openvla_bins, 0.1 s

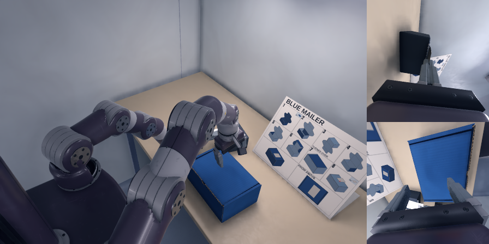R 177 125 985, 20 67 72, -83 50 -24, 94. L 154 60 1253, 96 -20 20, -2 -76 -65, 0. Base. Camera 951, -3 -75 -66

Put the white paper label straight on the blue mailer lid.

128 128 128 128 128 128 255 127 128 127 128 128 128 0 128 128 128
